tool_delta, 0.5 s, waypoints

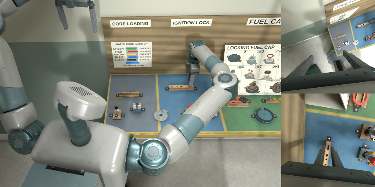R 278 1068 1019, 0 100 0, -1 0 -100, 25. L -285 633 949, 0 100 0, 98 0 -19, 128. Base. Camera 1133, -2 75 66, 100 2 0

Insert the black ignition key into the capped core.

R501500512500499499500 L500500500 B500500500
